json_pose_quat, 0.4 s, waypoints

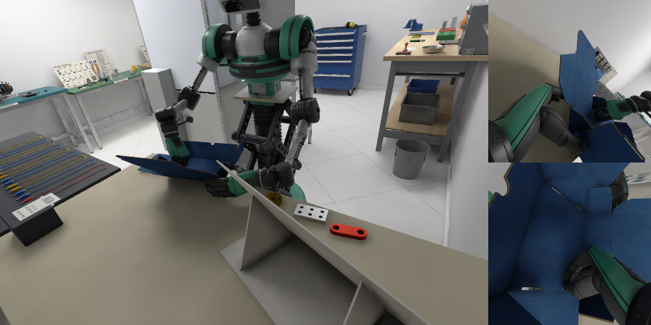R 535 -102 813, 16 -30 -94, 23 94 -26, 0, tips 13 34 124, 20 44 120, 5 48 123, -12 50 120, -28 48 109. L 564 148 866, -23 -95 -20, -97 24 0, 95, tips 16 8 122, 21 -97 126, 4 -106 125, -13 -107 122, -28 -103 103. Base. Camera 1091 648 1333, -69 -52 -51, -54 83 -11
{"right": {"position": [0.535, -0.102, 0.813], "rotation": [0.094, 0.103, 0.980, -0.142], "gripper": 0.000, "thumb": [0.013, 0.034, 0.124], "index": [0.020, 0.044, 0.120], "middle": [0.005, 0.048, 0.123], "ring": [-0.012, 0.050, 0.120], "little": [-0.028, 0.048, 0.109]}, "left": {"position": [0.564, 0.148, 0.866], "rotation": [0.496, 0.479, -0.610, 0.389], "gripper": 0.095, "thumb": [0.016, 0.008, 0.122], "index": [0.021, -0.097, 0.126], "middle": [0.004, -0.106, 0.125], "ring": [-0.013, -0.107, 0.122], "little": [-0.028, -0.103, 0.103]}, "base": [0.000, 0.000, 0.000]}

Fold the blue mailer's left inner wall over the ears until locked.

{"right": {"position": [0.534, -0.103, 0.803], "rotation": [0.090, 0.103, 0.981, -0.141], "thumb": [0.017, 0.043, 0.121], "index": [0.019, 0.049, 0.123], "middle": [0.004, 0.050, 0.125], "little": [-0.027, 0.048, 0.109]}, "left": {"position": [0.568, 0.185, 0.864], "rotation": [0.462, 0.531, -0.569, 0.426], "thumb": [0.016, 0.011, 0.123], "index": [0.022, -0.106, 0.124], "middle": [0.004, -0.107, 0.125], "ring": [-0.013, -0.108, 0.121], "little": [-0.028, -0.105, 0.102]}}
